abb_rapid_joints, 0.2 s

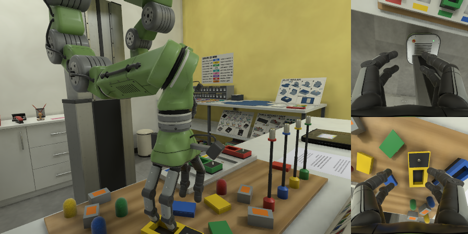R joints 6 -12 59 48 141 117 -138, 500 -240 829, 0 1 -100, 5 -100 -1, 74, tips 18 -45 146, 18 46 147, -18 45 147, -18 -44 147. L joints -8 -67 53 123 54 -140 149, 221 180 916, 0 0 -100, -4 -100 0, 49, tips 18 33 147, 18 -32 147, -18 -32 147, -18 32 147. Torso joints 754. Base. Camera 717 -518 1057, -61 78 -17, 79 61 -3
T_ROB_R: MoveAbsJ [6.0,-11.9,59.4,47.9,141.2,117.2,-138.3], vmax, fine, tool0;
T_ROB_R: g_MoveTo 74.3;
T_ROB_R: Set_thumb [18.2,-44.8,146.4];
T_ROB_R: Set_index [18.4,45.5,146.7];
T_ROB_R: Set_middle [-18.4,45.2,146.8];
T_ROB_R: Set_ring [-18.4,-44.5,146.5];
T_ROB_L: MoveAbsJ [-7.5,-66.9,53.2,122.8,53.9,-140.1,149.4], vmax, fine, tool0;
T_ROB_L: g_MoveTo 49.3;
T_ROB_L: Set_thumb [18.4,32.8,146.5];
T_ROB_L: Set_index [18.4,-32.5,146.6];
T_ROB_L: Set_middle [-18.4,-32.5,146.6];
T_ROB_L: Set_ring [-18.4,32.5,146.6];
Set_torso [753.6];
Set_base [0.0,0.0,0.0];

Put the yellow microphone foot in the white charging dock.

T_ROB_R: MoveAbsJ [8.8,-9.8,58.1,46.2,141.3,115.7,-140.8], vmax, fine, tool0;
T_ROB_R: Set_thumb [18.2,-44.9,146.4];
T_ROB_R: Set_index [18.4,45.5,146.6];
T_ROB_R: Set_middle [-18.4,45.6,146.8];
T_ROB_R: Set_ring [-18.4,-44.8,146.5];
T_ROB_L: g_MoveTo 49.6;
T_ROB_L: Set_thumb [18.4,33.2,147.0];
T_ROB_L: Set_index [18.4,-32.4,146.9];
T_ROB_L: Set_middle [-18.4,-32.4,146.9];
T_ROB_L: Set_ring [-18.4,32.4,146.9];
Set_base [0.1,0.1,0.0];
